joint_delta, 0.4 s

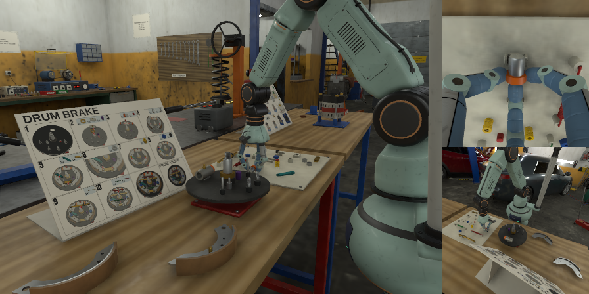R joints 19 27 114 3 33 8, 412 -148 19, 0 -1 -100, 87 -50 0, 15, tips 0 -19 146, 17 12 146, -6 3 143. Torso joints 289. Base. Camera -9 787 355, 49 -83 -25, -86 -51 -1

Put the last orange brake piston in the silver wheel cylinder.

R501475496498529502485t500508497i491490495m504498498 B500500500
